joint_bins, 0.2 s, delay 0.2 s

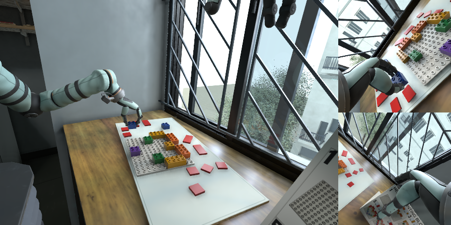R joints 128 79 -79 118 -119 102 -143, 470 -170 402, 0 0 -100, 100 0 0, 81, tips 13 -10 103, 18 89 104, 3 90 105. L joints 18 48 0 119 70 -96 48, 485 330 71, 0 1 -100, -99 13 1, 25, tips 13 -21 104, 19 -59 105, 5 -59 105. Torso joints 188. Camera 296 -316 356, 47 82 -33, 88 -48 5

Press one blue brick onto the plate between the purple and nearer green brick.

128 128 128 128 128 128 128 255 128 128 128 128 128 128 128 128 128 142 116 107 132 117 112 151 33 128 128 128 128 128 128 128 128 128 128
